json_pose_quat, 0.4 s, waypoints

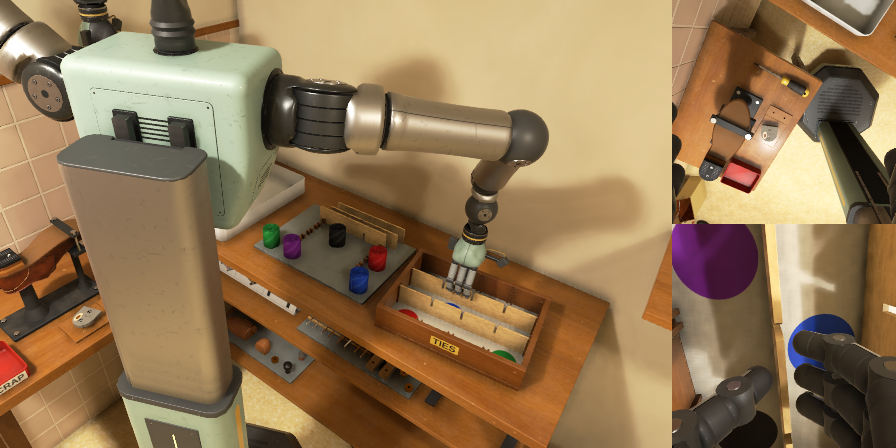R 358 -550 71, -11 2 -99, -94 31 12, 13, tips 0 -16 145, 23 15 147, 0 14 147, -23 14 147. L 372 372 508, 0 0 -100, 0 -100 0, 126, tips 0 76 145, 23 -74 147, 0 -74 147, -23 -74 147. Base. Camera -667 -413 951, 80 16 -58, 22 -97 4
{"right": {"position": [0.358, -0.550, 0.071], "rotation": [0.040, 0.586, -0.808, -0.042], "gripper": 0.013, "thumb": [0.000, -0.016, 0.145], "index": [0.023, 0.015, 0.147], "middle": [0.000, 0.014, 0.147], "ring": [-0.023, 0.014, 0.147]}, "left": {"position": [0.372, 0.372, 0.508], "rotation": [0.000, 1.000, 0.000, -0.001], "gripper": 0.126, "thumb": [0.000, 0.076, 0.145], "index": [0.023, -0.074, 0.147], "middle": [0.000, -0.074, 0.147], "ring": [-0.023, -0.074, 0.147]}, "base": [0.000, 0.000, 0.000]}

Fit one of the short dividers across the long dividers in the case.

{"right": {"position": [0.380, -0.531, 0.123], "rotation": [0.039, 0.582, -0.811, -0.044], "gripper": 0.014, "thumb": [0.000, -0.017, 0.144], "index": [0.023, 0.015, 0.146]}, "left": {"position": [0.371, 0.371, 0.508], "rotation": [0.001, 1.000, 0.000, -0.001]}}
